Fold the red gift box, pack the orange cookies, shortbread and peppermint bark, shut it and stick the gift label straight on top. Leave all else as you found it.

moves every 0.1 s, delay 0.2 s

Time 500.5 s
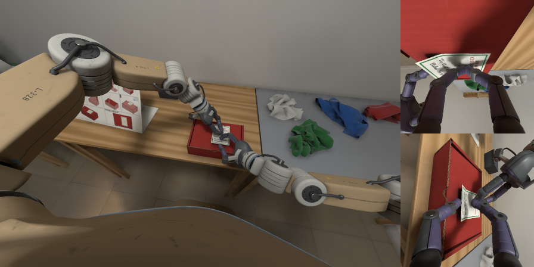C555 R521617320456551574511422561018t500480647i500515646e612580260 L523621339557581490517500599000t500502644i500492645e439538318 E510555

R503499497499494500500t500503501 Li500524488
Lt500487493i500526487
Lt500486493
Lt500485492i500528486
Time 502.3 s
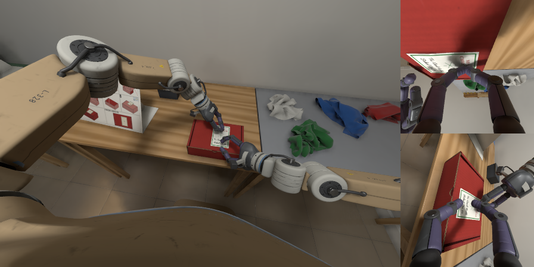C555 R522615316445551566502422563015t500484646i500515646e618573260 L524620343557582489519500598000t500502644i500492646e443538318 E510555

hold
hold
hold
R517491497500492500500e520474495 L498504497
R537483495500485500500e538454482 L498504493
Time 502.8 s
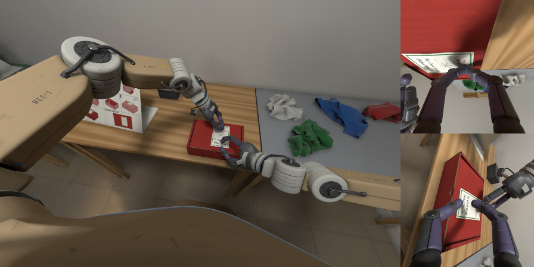C555 R522615316445551566502422563015t500484646i500515646e619573260 L524620345557582489519500598000t500502644i500492646e444539318 E510555

R555478495500485500500e543448467 L497504488
R560478497499489500500e536455460 L496504481
R561479500e527463459 L495504476t500484491
R557482502499499500500e519472462 L493505474
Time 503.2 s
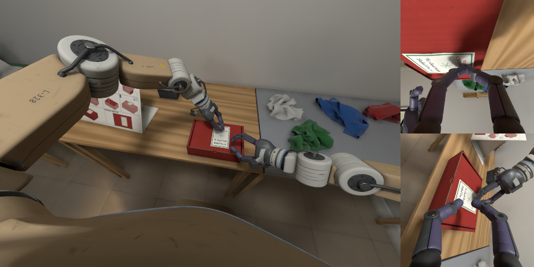C555 R534609314436551558493422562015t500484646i500515646e630560252 L524620343557582490518499598000t500503645i500493646e442538318 E510555

R547485503500501500500 L493505474
R536489503 L493505474i500527485
R521493502 L493505474
L493506475
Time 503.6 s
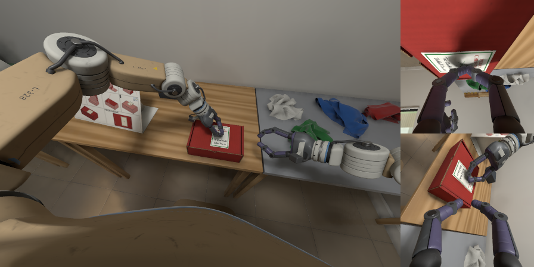C555 R557602315434551555491422562015t500484646i500515646e638548237 L523620335557582491518498598000t500504645i500494645e437537319 E510555

L494504478
R499499500500501500500 L494504481
L495504485
L496501490498499501500i500526485
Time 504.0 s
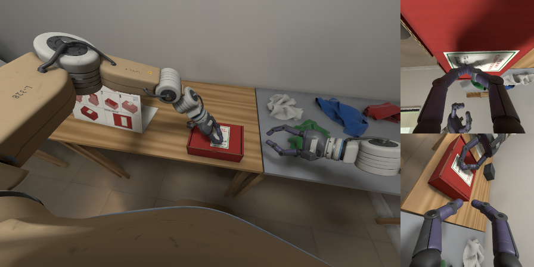C555 R562601316434551555491422562015t500484646i500515646e639546234 L521621327557582491518499598000t500504645i500494646e433537319 E510555

L495488493496490501500t500492495i500516491
L492474496494481501500t500510500i500495498
Re500500501 L480470502493474501500t500521501i500480501e476482499
L466477505491470501500t500522501i500478501e468484496
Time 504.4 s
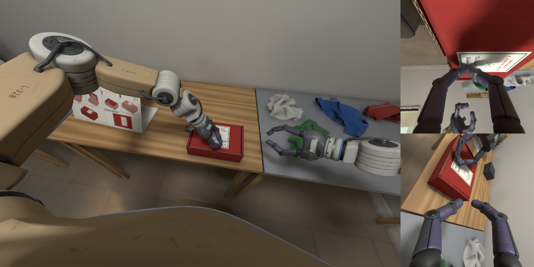C555 R562601316434551555492422562015t500484646i500515646e639546233 L520620323557582491513501599000t500505645i500494646e430537319 E510555

L455485507491469501500t500516501
L450490508491469501500
L449491509491470501500
L449492509491469501500
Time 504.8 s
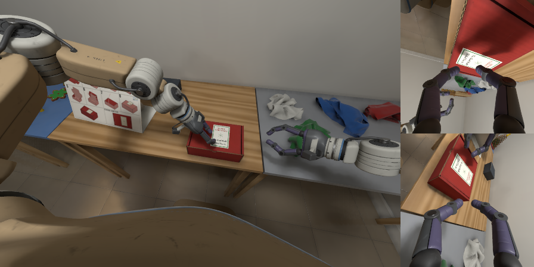C555 R562600316434551555492422562015t500484646i500515646e639546233 L508610325556582506473512595034t500527646i500476646e417530318 E510555

L449492509491469501500
L449492509491469502500e469490485
L451493509491470502500e473489485
L453493509492472502500e476490485
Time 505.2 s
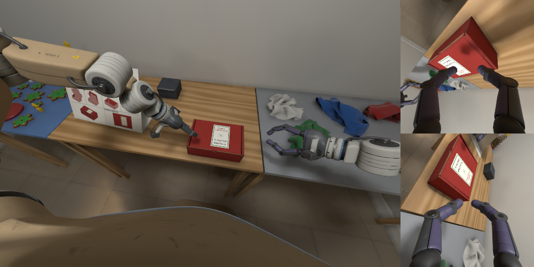C555 R563600316434551555492422562015t500484646i500515646e640546233 L487607329550584519435522572039t500529646i500472646e400528312 E510555

R499499499 L458494508493475501500e480493486
L466494506494480501500
L481496503497488501500
L493498501
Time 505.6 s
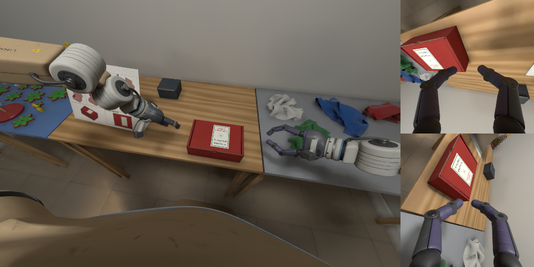C555 R563601316434551555492422562015t500484646i500515646e640546234 L468605334540588527412528539040t500529646i500472646e390525306 E510555

hold
hold
hold
hold
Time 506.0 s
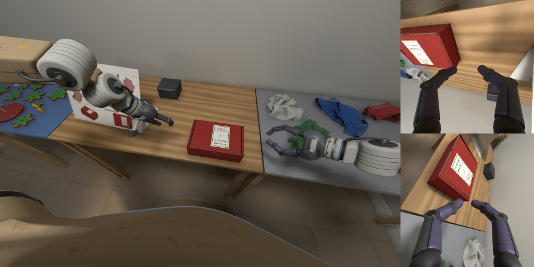C555 R563601316434551555492422562015t500484646i500515646e640546234 L463604335536589529408528528040t500529646i500472646e388524304 E510555

hold
R499499498
hold
hold
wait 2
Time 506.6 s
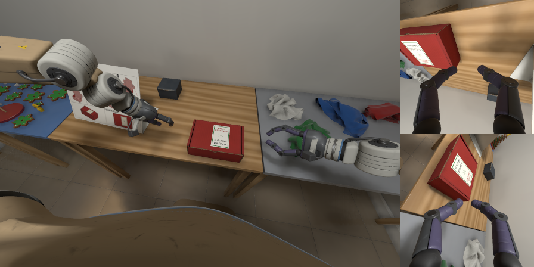C555 R562601316434551555492422562015t500484646i500515646e640546233 L463604335536589529408528529040t500529646i500472646e388524304 E510555

hold
hold
hold
hold
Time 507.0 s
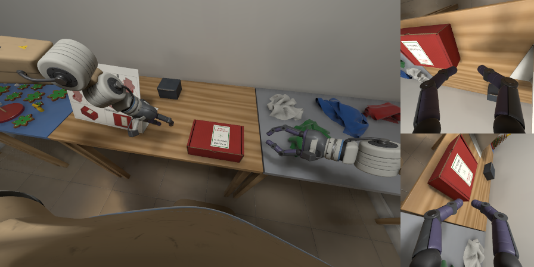C555 R562601316434551555492422562015t500484646i500515646e640546233 L463604335536589529408528529040t500529646i500472646e388524304 E510555

hold
hold
hold
hold
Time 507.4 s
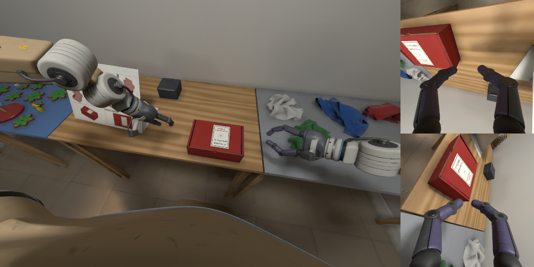C555 R562601316434551555492422562015t500484646i500515646e640546233 L463604335536589529408528529040t500529646i500472646e388524304 E510555

done
